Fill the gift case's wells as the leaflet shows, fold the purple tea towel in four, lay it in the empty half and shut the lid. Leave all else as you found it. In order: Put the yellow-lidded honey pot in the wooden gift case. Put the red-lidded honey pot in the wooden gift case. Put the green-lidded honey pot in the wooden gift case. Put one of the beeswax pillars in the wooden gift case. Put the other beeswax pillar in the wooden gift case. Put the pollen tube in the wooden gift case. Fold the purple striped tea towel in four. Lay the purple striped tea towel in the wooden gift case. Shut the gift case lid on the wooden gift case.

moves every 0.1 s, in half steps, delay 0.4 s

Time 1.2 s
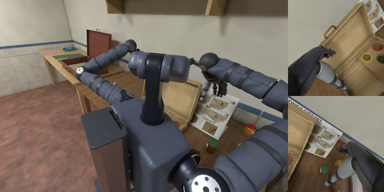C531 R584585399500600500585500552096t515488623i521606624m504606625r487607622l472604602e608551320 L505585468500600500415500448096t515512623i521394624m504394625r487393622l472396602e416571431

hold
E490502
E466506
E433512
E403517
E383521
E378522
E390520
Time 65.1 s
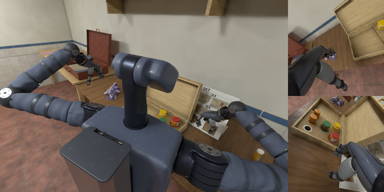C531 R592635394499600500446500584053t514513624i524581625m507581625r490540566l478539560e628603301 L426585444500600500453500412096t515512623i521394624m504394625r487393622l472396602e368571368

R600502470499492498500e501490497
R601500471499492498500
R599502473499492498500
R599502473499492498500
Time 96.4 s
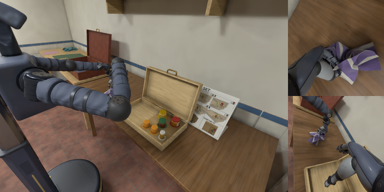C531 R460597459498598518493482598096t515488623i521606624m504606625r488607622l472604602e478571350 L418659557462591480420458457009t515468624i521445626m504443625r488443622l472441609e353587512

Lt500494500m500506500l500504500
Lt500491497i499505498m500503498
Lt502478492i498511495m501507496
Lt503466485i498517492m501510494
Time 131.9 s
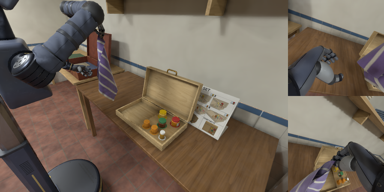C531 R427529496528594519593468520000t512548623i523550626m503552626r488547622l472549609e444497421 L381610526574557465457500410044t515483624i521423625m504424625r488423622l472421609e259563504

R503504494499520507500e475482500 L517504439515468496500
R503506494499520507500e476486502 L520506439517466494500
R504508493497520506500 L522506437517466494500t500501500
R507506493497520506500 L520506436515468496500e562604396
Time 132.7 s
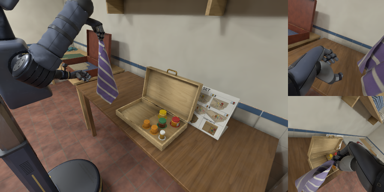C531 R428532493522597508597479491000t512548623i523550626m503552626r488547622l472549609e434490422 L387612506583556509497520402039t515480624i521426625m504426625r488425622l472423609e267605478

R504506493499520507500e482492502 L520506439515466496500
R504506493499520507500e482494505 L523506439518468495500
R504506496499520507500e480496506 L523506439518468495500
R504506496497520506500e480496506 L525508440515468496500
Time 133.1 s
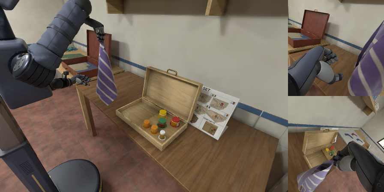C531 R429533492517598502595484475000t512548623i523550626m503552626r488547622l472549609e430490424 L391613493578551536522532408040t515481624i521426625m504426625r488425622l472423609e282621454

R503506494497520506500e480496506 L530508446514472497500
R503506494497516506500 L545510460511478497500e580504486
R503504497499512504500e489498503 L555512472507486498500e585506521
L551512488503494500500e570504534
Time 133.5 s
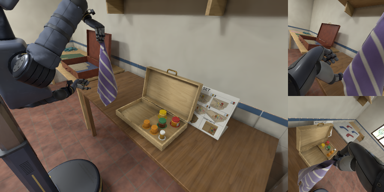C531 R430535490512599499591488461000t512548623i523550626m503552626r488547622l472549609e426488425 L396614480567542561546542421040t515481624i521426625m504426625r488425622l472423609e297625435

L537510499500498500500e547502532
L518506501e524500518
R497498497
hold
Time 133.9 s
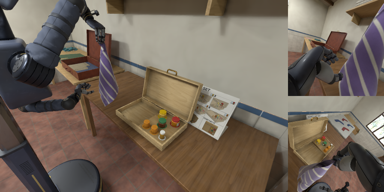C531 R430536489508600496586491450000t512548623i523550626m503552626r488547622l472549609e423488426 L405616471556535576559547435040t515481624i521426625m504426625r488425622l472423609e315626431

hold
hold
hold
hold
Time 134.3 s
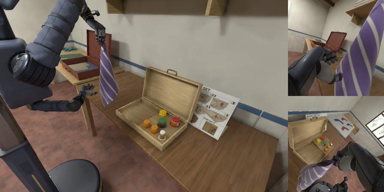C531 R430536489508600496586491449000t512548623i523550626m503552626r488547622l472549609e422488426 L410618471555534576560547436040t515481624i521426625m504426625r488425622l472423609e322626435

hold
hold
hold
hold
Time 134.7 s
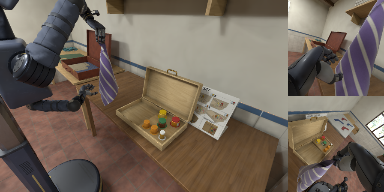C531 R430536489508600496586491449000t512548623i523550626m503552626r488547622l472549609e422487426 L410618471555535576560547435040t515481624i521426625m504426625r488425622l472423609e322626435

hold
hold
hold
hold
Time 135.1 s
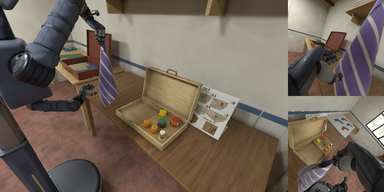C531 R430536489508600496586491449000t512548623i523550626m503552626r488547622l472549609e422487426 L410618471555535576560547435040t515481624i521426625m504426625r488425622l472423609e322626435

hold
hold
hold
hold
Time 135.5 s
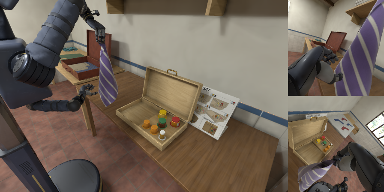C531 R430536489508600496586491449000t512548623i523550626m503552626r488547622l472549609e422487426 L410618471555535576560547435040t515481624i521426625m504426625r488425622l472423609e322626435

hold
hold
hold
hold
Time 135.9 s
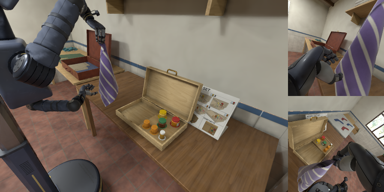C531 R430536489508600496586491449000t512548623i523550626m503552626r488547622l472549609e422487426 L410618471555535576560547435040t515481624i521426625m504426625r488425622l472423609e322626435

hold
hold
hold
R500500503500498500500 L487498507499506499500e483504526
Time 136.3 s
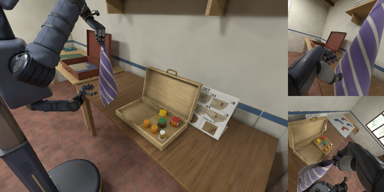C531 R430536489508600496586491449000t512548623i523550626m503552626r488547622l472549609e422487426 L410618471555535576560547435040t515481624i521426625m504426625r488425622l472423609e322626435

R499500504499496501500 L475498515497512497500e460506539
R497500506499494501500e510506501 L459500525494520494500e433504543
R497500506500492500500e513508501 L448500531493526493500e412500551
R499500507501492499500e510506501 L444498535493528493500e399492561
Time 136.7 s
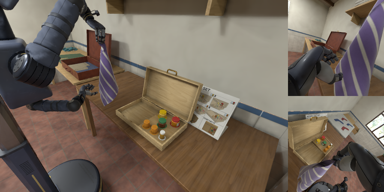C531 R430536489508600496586491449000t512548623i523550626m503552626r488547622l472549609e422487426 L410618471555535576560547435040t515481624i521426625m504426625r488425622l472423609e322626435

R497500506500492500500e507504501 L443496536490530493500e395480568
R499500504500492500500e508504500 L450498540490530493500e398468577
R500500506500492500500e508504500 L460500547491530492500
R500500506500492500500e508504500 L471500556491530492500
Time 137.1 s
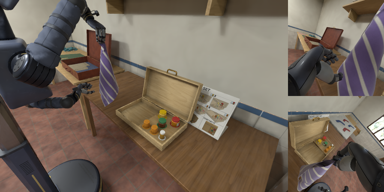C531 R430536490507600496588491454000t512548623i523550626m503552626r488547622l472549609e424489426 L402618475567535566552542425040t515481624i521426625m504426625r488425622l472423609e307627445

R500500506500492500500e508506500 L481500563491532492500
R500500506500492500500e507506501 L488502567491532492500
R500500506500492500500e507506501 L491502569490530493500
R500500506500492500500e507506501 L493502571491530494500
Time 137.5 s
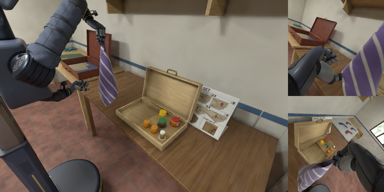C531 R430537491508600496591491459000t512548623i523550626m503552626r488547622l472549609e425490426 L391617484582535545534533412040t515481624i521426625m504426625r488425622l472423609e285620462

R500500506500492500500e507506501 L494502569493530493500
R499498504500494500500e507504501 L497502561491526494500e468442536
R500498503500494500500e507504501 L499502552491524494500e475476498
R500500503500494500500e508504500 L511506544494522494500e484516468
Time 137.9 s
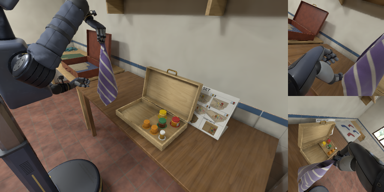C531 R430537493508600497593491465000t512548623i523550626m503552626r488547622l472549609e427491427 L389618497592532521514525404040t515481624i521426625m504426625r488425622l472423609e271605482

R500500503500492500500e508506500 L527512532497516497500e511542463
R500500503500492500500e508506500 L540512519496510499500e529548473
R500500506501492501500e508506500 L538510506e532540481
R500500506500492500500e507506501 L525508500e522528486
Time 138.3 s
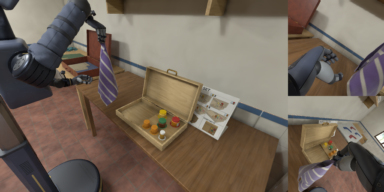C531 R430536494508600497595491470000t512548623i523550626m503552626r488547622l472549609e429492427 L388618511596528499494519402040t515481624i521426625m504426625r488425622l472423609e264593489

R499500504500492500500e507506501
R496500504500492500500e507506501 L501500499
R497498506500492500500e507508501
R500500506500492500500e507506501
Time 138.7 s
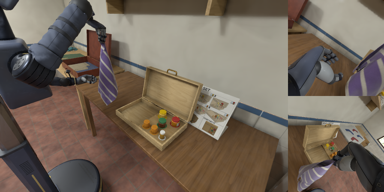C531 R430537495508600498597492476000t512548623i523550626m503552626r488547622l472549609e430493427 L396620515596526490485516402040t515481624i521426625m504426625r488425622l472423609e268602483

R503500506500492500500
R501500504500492500500
R499500504500492500500
R497500506500492500500
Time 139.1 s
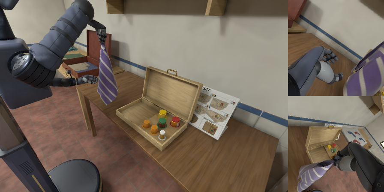C531 R429536496508600498598492482000t512548623i523550626m503552626r488547622l472549609e432495428 L397621515596526490486516402040t515481624i521426625m504426625r488425622l472423609e270604482

R497500506500492500500
R499500504501492499500
R501498504501492501500
R500498506501492501500
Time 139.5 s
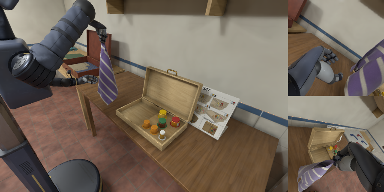C531 R429537498508600499599492488000t512548623i523550626m503552626r488547622l472549609e433495428 L397621515596526490486516402040t515481624i521426625m504426625r488425622l472423609e270604482

R500500506500492500500
R499500504500492500500
R497500506500492500500
R499500504500492500500
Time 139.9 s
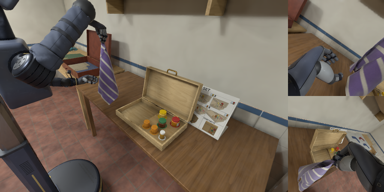C531 R429537499508600500599492494000t512548623i523550626m503552626r488547622l472549609e433495427 L397621515596526490486516402040t515481624i521426625m504426625r488425622l472423609e270604482

R499500504500492500500
R500498506500492500500
R500498506500492500500
R500500506500492500500
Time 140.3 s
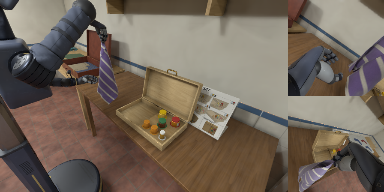C531 R429537500508600500600492500000t512548623i523550626m503552626r488547622l472549609e434495427 L397621515596526490486516402040t515481624i521426625m504426625r488425622l472423609e270604482

R500500506501492499500
R499500504501492499500
R499500504500492500500
R499498504500492500500e510510501
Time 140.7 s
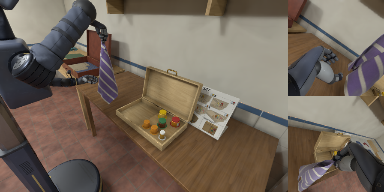C531 R429537501508600501600492505000t512548623i523550625m503552626r488547622l472549609e434495427 L397621515596526490486516402040t515481624i521426625m504426625r488425622l472423609e270604482

R501498504500492500500e513514504
R500500503e509510503
hold
hold
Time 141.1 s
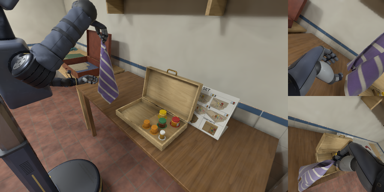C531 R429537503509600501599491512000t512548623i523550625m503552626r488547622l472549609e435496427 L397621515596526490486516402040t515481624i521426625m504426625r488425622l472423609e270604482

R500500500
hold
hold
hold
